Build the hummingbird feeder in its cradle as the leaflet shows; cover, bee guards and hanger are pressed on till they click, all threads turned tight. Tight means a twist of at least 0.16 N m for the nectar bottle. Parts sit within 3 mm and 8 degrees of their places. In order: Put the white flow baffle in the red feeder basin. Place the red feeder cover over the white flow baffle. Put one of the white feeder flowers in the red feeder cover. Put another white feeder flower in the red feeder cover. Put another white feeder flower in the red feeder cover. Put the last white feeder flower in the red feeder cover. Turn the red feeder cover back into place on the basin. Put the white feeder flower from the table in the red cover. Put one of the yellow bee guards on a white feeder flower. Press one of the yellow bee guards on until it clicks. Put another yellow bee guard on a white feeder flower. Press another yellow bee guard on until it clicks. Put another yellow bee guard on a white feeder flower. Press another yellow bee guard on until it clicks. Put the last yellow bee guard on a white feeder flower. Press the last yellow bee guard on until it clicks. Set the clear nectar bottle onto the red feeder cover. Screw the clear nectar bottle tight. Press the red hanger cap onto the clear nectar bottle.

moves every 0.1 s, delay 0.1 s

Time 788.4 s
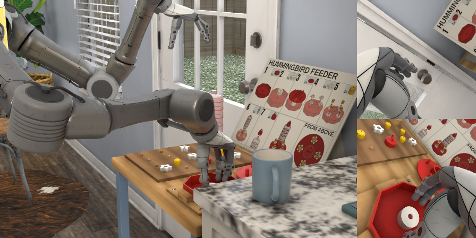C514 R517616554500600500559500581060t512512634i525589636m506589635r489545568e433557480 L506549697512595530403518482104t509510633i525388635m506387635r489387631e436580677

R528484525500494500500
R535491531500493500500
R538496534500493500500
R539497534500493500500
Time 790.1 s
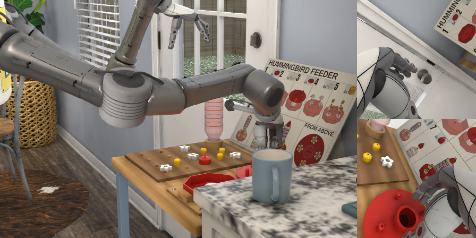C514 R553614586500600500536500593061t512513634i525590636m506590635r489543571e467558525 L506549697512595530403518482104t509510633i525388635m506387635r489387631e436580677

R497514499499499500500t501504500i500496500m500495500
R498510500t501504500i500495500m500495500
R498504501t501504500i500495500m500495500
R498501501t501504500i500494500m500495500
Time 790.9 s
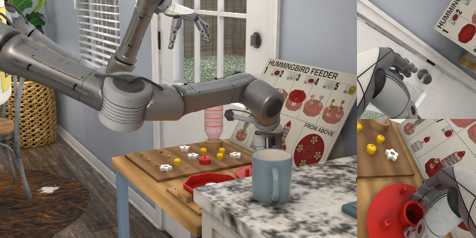C514 R553620586500600500535500594041t514520635i525579636m506577636r489543571e466561526 L506549697512595530403518482104t509510633i525388635m506387635r489387631e436580677

Rt503527493i499487497m500490496r500501498
Rt505543485i498479494m500483492r500500497
R498497501t505545482i497477493m500480491
R498491501t505544483i497475493m499479492r500500497
R497484499t505544483r500500497
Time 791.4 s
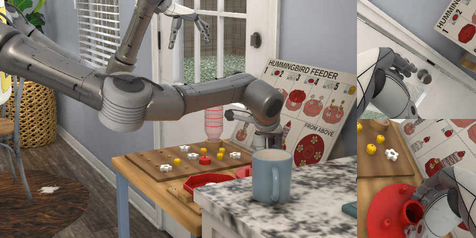C514 R553620586500600500535500594037t514523634i526578635m507576635r489543568e466561526 L506549697512595530403518482104t509510633i525388635m506387635r489387631e436580677

R490477493t505544483r500500497
R480474485t505544483r500501497
R470478476t505544483r500501497
R463485471501499501500t505544483r500501497e477495456
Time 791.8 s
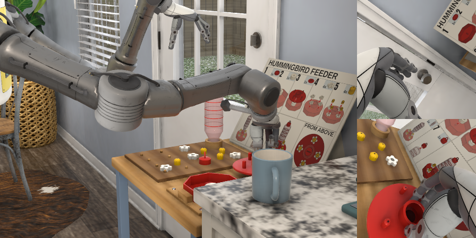C514 R549612583501600499535500594037t514523634i527578636m506576635r489544565e464559518 L507549697512595530403518482104t509510633i525388635m506387635r489387631e436580677

R460492468t505544483r500501497
R459496467500499501500t505544482
R459498467500499501500t505544482r500501498
R460499469t505544482r500502499
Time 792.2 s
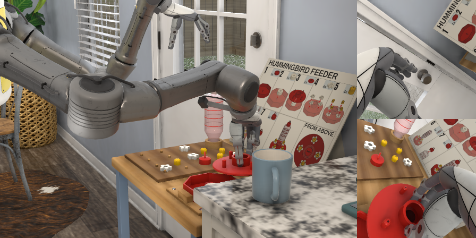C514 R534608569501600500534500594037t514523634i527578636m506576635r489545561e453557498 L506549697512595530403518482104t509510633i525388635m506387635r489387631e436580677

R464499472500499501500t505544482
R470499476t505543482i496475492
R478500483500499501500t505543482
R485500489t505543482
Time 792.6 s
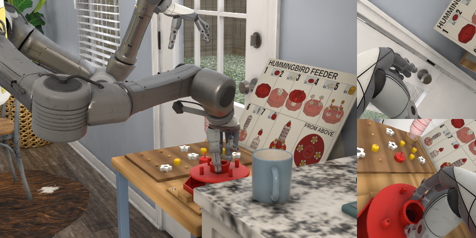C514 R520608557501600499533500594037t514524634i527578636m505576635r489547560e441554484 L506549697512595530403518482104t509510633i525388635m506387635r489387631e436580677

R492499495500499501500t505543483
Rt505543483
Rt505543483
Rt505544482
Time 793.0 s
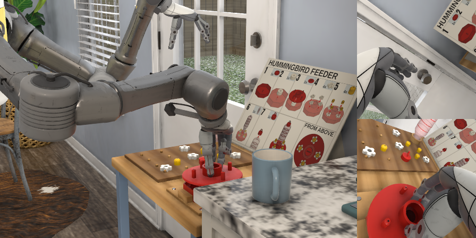C514 R517608553500600500532500595037t514524634i526578636m505576635r489547560e438552481 L506549697512595530403518482104t509510633i525388635m506387635r489387631e436580677

R499500501t504543482
R499504501t504543482
R499507501500499500500t504543483
R499507501t504543483
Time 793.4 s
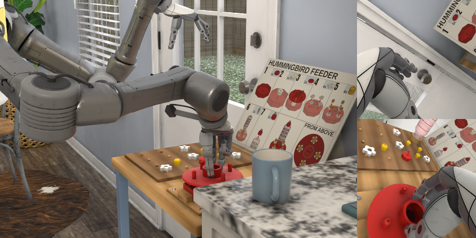C514 R517610554500600500532500595037t514524634i526578636m505576635r489547560e438553481 L506549697512595530403518482104t509510633i525388635m506387635r489387631e436580677

R499505501t504543483
R499504501t504543483
R498503501t504543483
R498504500t504543483
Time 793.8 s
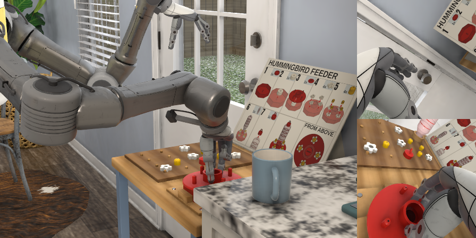C514 R517612554500600500531500595037t514524634i526578636m505576635r489547560e438554482 L506549697512595530403518482104t509510633i525388635m506387635r489387631e436580677

R498506500t504544483m501480492
R499509500t504543483
R499512499t504543483
R498515499t505544483i497476493
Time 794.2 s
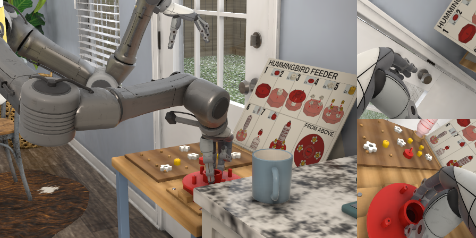C514 R517613554501600500532500595037t514523634i526578635m507576635r489547560e438555482 L506549697512595530403518482104t509510633i525388635m506387635r489387631e436580677

R498517499t505544483
R498516499t505544482m499480492
R498517499t505544482
Rt505544482
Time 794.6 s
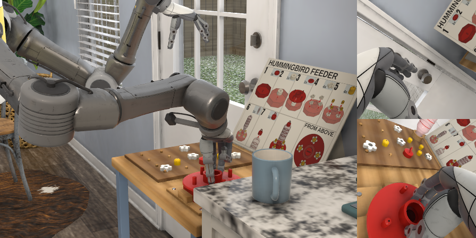C514 R517613554501600500532499595037t514523634i526577635m506575634r489547560e438556483 L506549697513595530403518482104t509510633i525388635m506387635r489387631e436580677

Rt505544482
Rt505545483
Rt505545483
R498515498t504535489i498482496m500485495
R498508499t501512498i499494499m500495499
R497501500t500499500i500501500m500500501
R498499500m500501500
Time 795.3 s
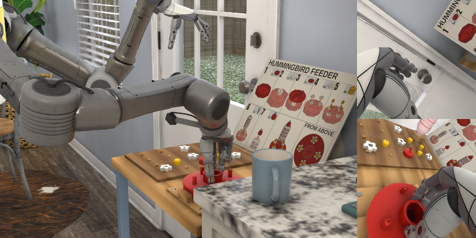C514 R517613554500600500532500595038t514522634i526578635m506575634r489547560e438556483 L506549697512595530403518482104t509510633i525388635m506387635r489387631e436580677

R498498500i500501500
Rt500500499m500501499
Rt500498500i500502500m500502500
R498497501t499495500i499506500m500506500r500499503
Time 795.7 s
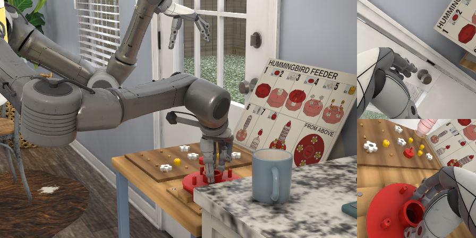C514 R517613554500600500532500595042t514520633i526580635m506577634r489547560e438555482 L506549697512595530403518482104t509510633i525388635m506387635r489387631e436580677

R498496501t499496501i499506500m501507501r500497507
R499489501t500499501i500503500m501505501
R499482504i500499500m501501500r500498507
R497480519500499500500
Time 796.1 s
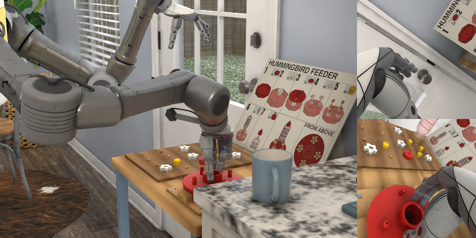C514 R517610554500600500532500595052t513516634i526585635m507584635r489544567e438554482 L506549697512595530403518482104t509510633i525388635m506387635r489387631e436580677

R494483536500497500500t500501500i500499500r500500504e516499512
R493489550500496500500e521505519
R493495556500496500500
R492499558500496500500
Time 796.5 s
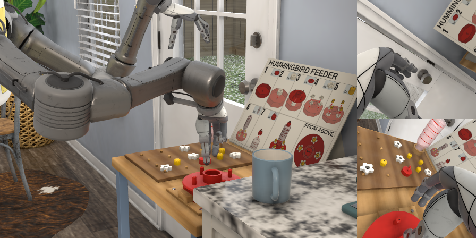C514 R514605569500600499528501596050t513517634i526584635m507583635r489544571e443553486 L506549697512595530403518482104t509510633i525388635m506387635r489387631e436580677

R491501558501496500500
R492502557501497500500
R492504557500497499500
R492506558500496499500
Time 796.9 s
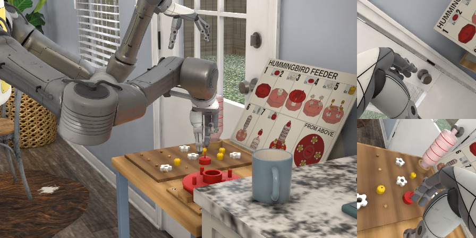C514 R511606593499600500523500597050t513517634i526584635m507583635r489544571e452560498 L506549697512595530403518482104t509510633i525388635m506387635r489387631e436580677

R492509556500496499500
R493514549501497500500
R494519540501497500500
R496519525500497499500
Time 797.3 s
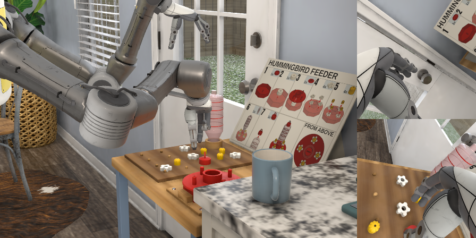C514 R508611615499600500518500598050t513517634i526584635m507583635r489544571e459566514 L506549697512595530403518482104t509510633i525388635m506387635r489387631e436580677

R497515513500498499500
R498509504
hold
hold
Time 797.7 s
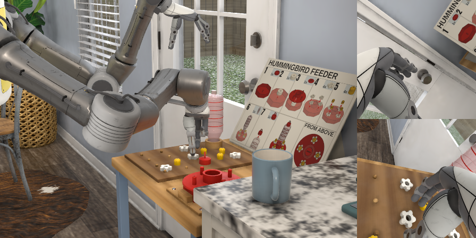C514 R507616620500600500515500599050t513517634i526584635m507583635r489544571e460570520 L506549697512595530403518482104t509510633i525388635m506387635r489387631e436580677

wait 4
R499499500
hold
R499499500
hold
R499500500t500502500i500498500m500499501
R499505500t501505500i500495500m500496501
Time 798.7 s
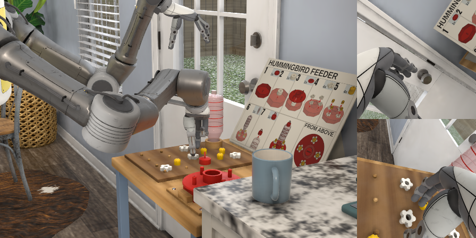C514 R507616620500600500515500599050t513517634i526584635m507583635r489544571e460570520 L506549697512595530403518482104t509510633i525388635m506387635r489387631e436580677

R499510500
R499510500t501505500i500495500m500494500
R499507500t501504500i500495500m500494500
R499504501t501504500i500495500m500494500
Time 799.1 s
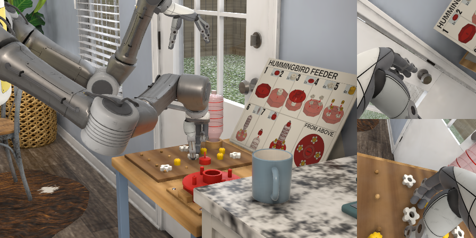C514 R507620619500600500515500599039t514523634i526578635m507578636r489544571e459572520 L506549697512595530403518482104t509510633i525388635m506387635r489387631e436580677

Rt501504500i500495500m500494500
Rt501504500i500495500m500494500
Rt501504500i500495500m500494500
R499499500500499500500t501504500i500495500m500494500
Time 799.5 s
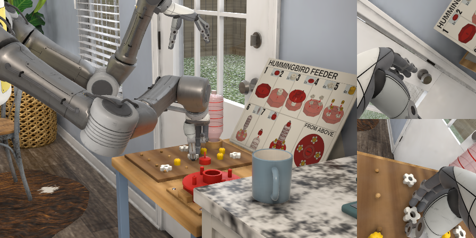C514 R507621620500600500515500599028t515527634i526572635m507571636r489544571e459572521 L506549697512595530403518482104t509510633i525388635m506387635r489387631e436580677

Rt500502499i500499499m500498499
Rt501507498i499498499m499497498r500500498
Rt501512497i499497499m499496498r500500497
R499498500t501513497i499495499m500495498
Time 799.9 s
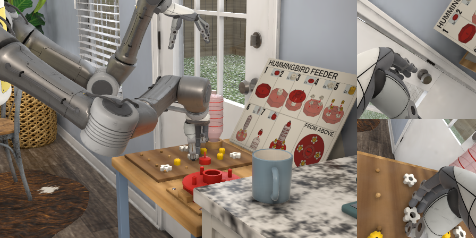C514 R507621620500600500514500599026t515527634i526571635m507569635r489544570e459572521 L506549697512595530403518482104t509510633i525388635m506387635r489387631e436580677

R498491500500501500500t501512498r500500497
R499482498500502500500t501511498i499494499m500494498r500500497
R500473486500505499500t500511498r500500497
R500470471500508500500t500511498r500501497
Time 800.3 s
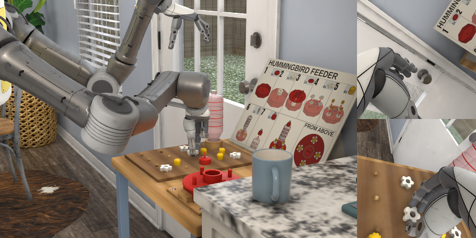C514 R507616619500600500517500599025t515529634i525571636m507569635r489544566e459571520 L506549697512595530403518482104t509510633i525388635m506387635r489387631e436580677

R500474458500509500500t500511497r500501497
R502482450500509500500t500511497r500501497
R502488446500510500500t500511497r500501497
R502492445500510501500t500511498r500501497
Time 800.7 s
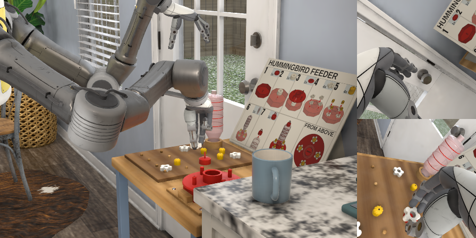C514 R509607600501600500530500596025t515529634i525571636m507569635r489545563e455565506 L506549697512595530403518482104t509510633i525388635m506387635r489387631e436580677

R502495445500510501500t500511498r500501498
R502496446499509500500t500511498r500501499
R502497450499509500500t500511497
R501498457500509500500t500511497
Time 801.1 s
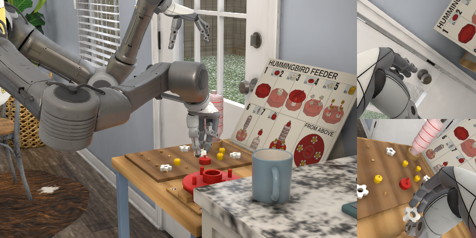C514 R511605577501600500543499590025t515528634i525570636m507569635r489546560e444559490 L506549697512595530403518482104t509510633i525388635m506387635r489387631e436580677

R501499469500508500500t500511497
R500500480499506501500t500511497
R500499491t500511497
R499499497t500511498
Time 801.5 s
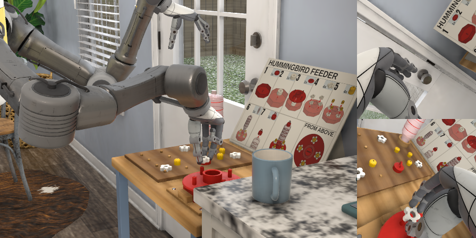C514 R512605565500600500552500585025t515529634i525570636m507569635r489547560e437556482 L506549697512595530403518482104t509510633i525388635m506387635r489387631e436580677

Rt499511498m500495498
Rt499511498
Rt499511497
Rt499511497
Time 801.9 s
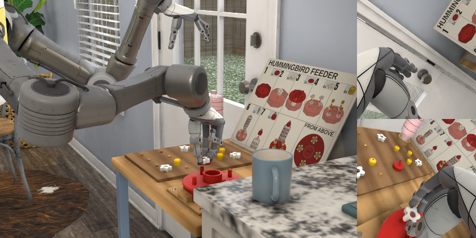C514 R512605565500600500552500585025t515528634i525570636m507569635r489547560e437555482 L506549697512595530403518482104t509510633i525388635m506387635r489387631e436580677

R499499502t499511497
Rt499511497i500494498
Rt499511497
R498498501t499511497
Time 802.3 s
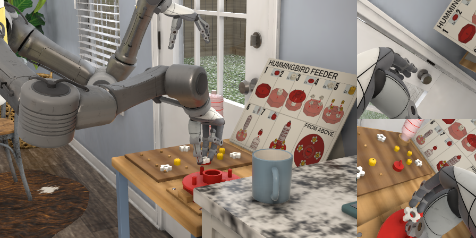C514 R512605565500600500552500586025t515528634i526570635m507569635r489547560e437555482 L506549697512595530403518482104t509510633i525388635m506387635r489387631e436580677

Rt499511497
Rt499511497
R499501501t499511498
R498506500t499511498
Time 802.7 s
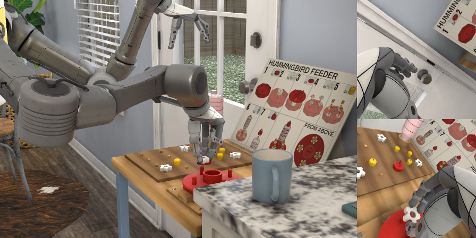C514 R512605565500600500552500585025t515528634i526570635m507569635r489547560e437555482 L506549697512595530403518482104t509510633i525388635m506387635r489387631e436580677

R498509500500501499500t499511498
R498509500t499511497
R498508500t499511497
R499508500t499511497
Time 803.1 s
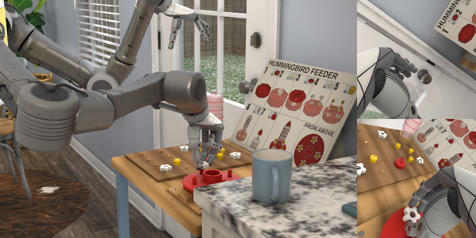C514 R511609565500600500553500585025t515528634i526570635m507569635r489547560e436557482 L506549697512595530403518482104t509510633i525388635m506387635r489387631e436580677

R499508501t499511498
R499508501t499511498
R499506501t499511498
R499503500t499511497
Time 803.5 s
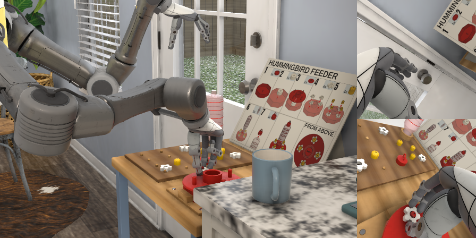C514 R511613565500600500553500585025t515528634i526570635m507569635r489547560e435559482 L506549697512595530403518482104t509510633i525388635m506387635r489387631e436580677

Rt499511497
R498499501t499511497
Rt499511497
Rt499506499i499497499m500498499
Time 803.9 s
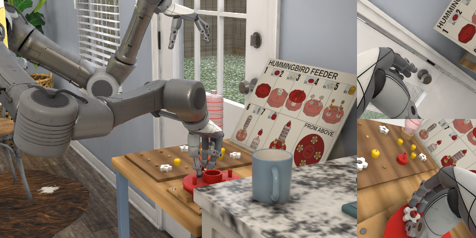C514 R511613565500600500553500585025t515528634i526570635m507569635r489547560e435560482 L506549697512595530403518482104t509510633i525388635m506387635r489387631e436580677

R499498501t500500501i500500501m500499500
Rt500499500i500501500m500501500
hold
Rt500500499i500501499m500501499
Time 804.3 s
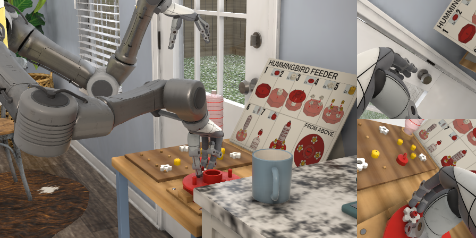C514 R511613565500600500553500585028t515526634i526571636m507570636r489547560e435560482 L506549697512595530403518482104t509510633i525388635m506387635r489387631e436580677

Rt500499500i500502500m500501500
R499498500t499495500i500505500m500505500
R499497500t499492500i500509500m500511500r500498505
R499493501t499491500i500510500m500512500r500497507
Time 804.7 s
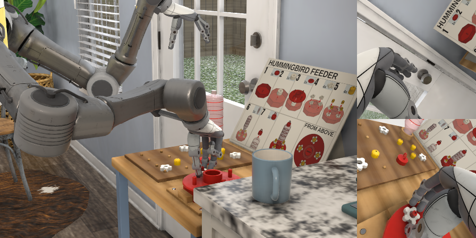C514 R511613565500600500553500585034t514524634i526575635m507573635r489547560e435560482 L506549697512595530403518482104t509510633i525388635m506387635r489387631e436580677

R498486501t499495500r500497507
R502481509500502500500t500499500r500499506
R510480522500506500500i499501500
R518484536500509500500r500500503
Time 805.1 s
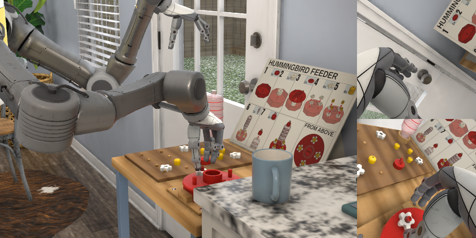C514 R512607567500600500554500584049t513518634i526583635m507584635r489543569e436558482 L506549697512595530403518482104t509510633i525388635m506387635r489387631e436580677

R522492545500511500500
R524497549500512500500
R524499551500512499500
R523500550500512499500
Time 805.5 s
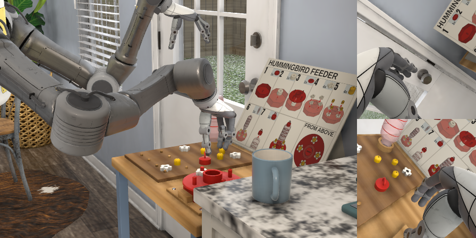C514 R522605585499600500567500574049t513518634i525583635m507584635r489543571e448564496 L507549697512595530403518482104t509510633i525388635m506387635r489387631e436580677

R523502550500512499500
R524505550500511499500
R524508549500511498500
R521513545500512498500
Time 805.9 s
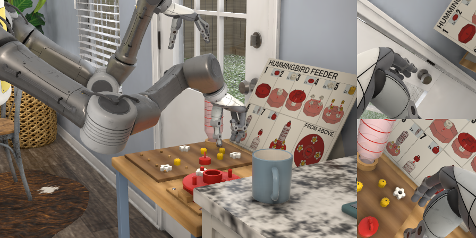C514 R531606606499600500578501562049t513518634i525583635m507584635r489543571e459570517 L506549697512595530403518482104t509510633i525388635m506387635r489387631e436580677

R517517538500512499500e511510547
R512519527499511499500e506508536
R506517515500508498500
R502513506500505498500
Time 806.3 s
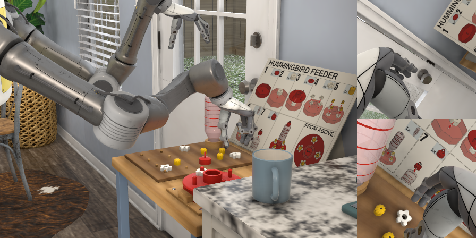C514 R538613620499600500587501549049t513518634i525583635m507584635r489543571e463573536 L506549697512595530403518482104t509510633i525388635m506387635r489387631e436580677

hold
R499501499
hold
hold
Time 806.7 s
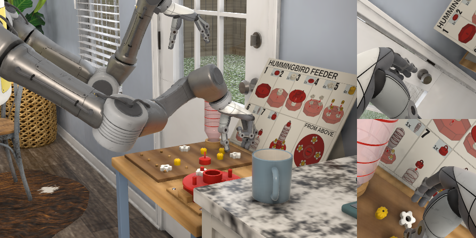C514 R538616621500600500589500546049t513518634i525583635m507584635r489543571e462576539 L506549697512595530403518482104t509510633i525388635m506387635r489387631e436580677

hold
hold
R499499499
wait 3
R498505500500501500500t501503500i500497500m500496500
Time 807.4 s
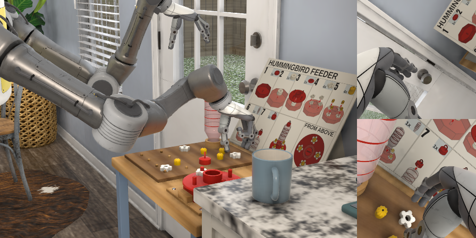C514 R538616621501600500589499546049t513518634i525583635m507584635r489543571e462576538 L506549697512595530403518482104t509510633i525388635m506387635r489387631e436580677

R498511500t501505500i500495500m500495500
R498512500m500495500
R499507501500500500500t501504500i500496500m500495500
R499503501t501504500i500496500m500495500
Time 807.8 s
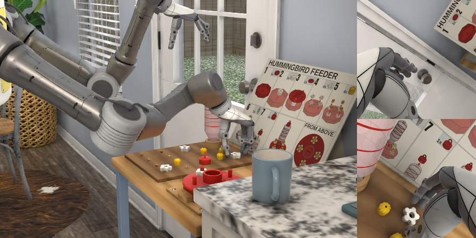C514 R538620621500600500589500545040t514523634i525578635m507579635r489543571e461578539 L506549697512595530403518482104t509510633i525388635m506387635r489387631e436580677

Ri500496500m500495500
Rt501503500i500496500m500495500
Rt501503500i500496500m500495500
Rt501504500i500496500m500495500
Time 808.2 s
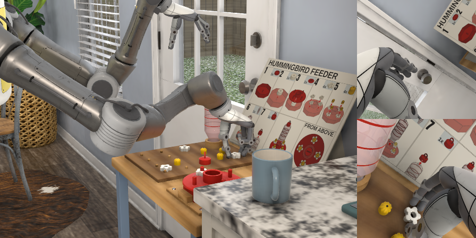C514 R538621621500600500589500545030t515526634i525574635m507572635r489543571e461578539 L506549697512595530403518482104t509510633i525388635m506387635r489387631e436580677

Ri500496500m500495500
Rt500499500i500498500m500499500
Rt500504499m500498499
Rt501509498i500498499m500497498r500501497
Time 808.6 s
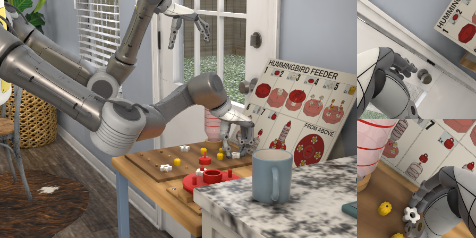C514 R538621621500600500589500545028t515526634i525571636m507569636r489543571e461578539 L506549697512595530403518482104t509510633i525388635m506387635r489387631e436580677

Rt501513497i500496499m499495498r500500497
Rt501512498r500500497
R499492499t501511498i499494499m499494498r500500497
R498484498t501510498r500500497
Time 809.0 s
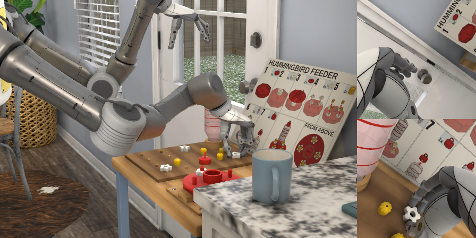C514 R538621621500600500589500545025t515529634i526571636m506569635r489543568e461578539 L506549697512595530403518482104t509510633i525388635m506387635r489387631e436580677

R496476487t501510498r500500497
R492472472t501510497i499494498m500494498r500501497
R489475457500499500500t500511497r500501497
R487482449t500511497r500501497
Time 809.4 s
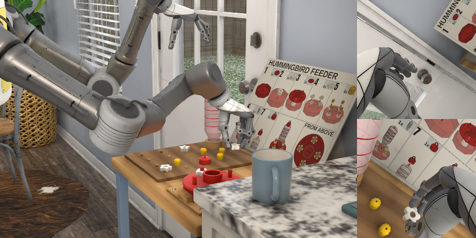C514 R536611613501600500589499545025t515529634i525571635m506569635r489544564e461575533 L506549697512595530403518482104t509510633i525388635m506387635r489387631e436580677

R486487445500499501500t500511498r500501497
R486490445t500511498e482488453
R486493446t500511498r500501499
R486495445500499501500t500511497m500495498r500501499
